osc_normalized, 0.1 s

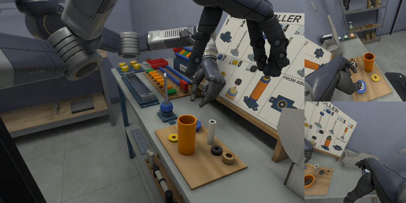R 490 -57 307, 0 0 -100, 100 0 0, 96, tips 15 -12 123, 21 106 124, 4 106 125, -13 107 122, -28 104 102. L 497 174 121, -42 -21 -88, -43 90 -1, 16, tips 15 -25 124, 16 -68 125, 6 -43 74, -10 -40 66, -21 -39 59. Base. Camera 379 -351 412, -4 88 -48, 100 1 -7

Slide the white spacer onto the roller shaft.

[0.000, 0.000, 0.000, 0.000, 0.000, 0.000, -1.00, 0.000, 0.000, 0.000, 0.000, 0.000, 0.000, 0.000, 0.000, 0.000, 0.000, 0.000, 0.000, 0.000, 0.000, 0.000, 0.052, -0.118, -0.001, 0.001, -0.004, 0.016, 0.69, -0.005, 0.038, 0.012, -0.005, -0.042, 0.011, 0.000, 0.000, 0.000, 0.000, -0.003, 0.010, -0.001, -0.001, 0.008, 0.000, 0.000, 0.000]
